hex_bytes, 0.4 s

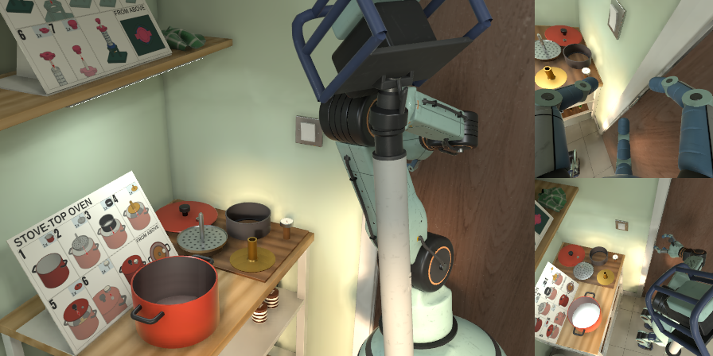R 308 530 1334, -40 47 79, 91 16 37, 74, tips 0 -45 146, 39 22 146, -39 22 146. Base. Camera 900, 0 42 91, 100 0 0

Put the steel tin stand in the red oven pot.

80080080080080080079E8008008008008008008008008008B0750803
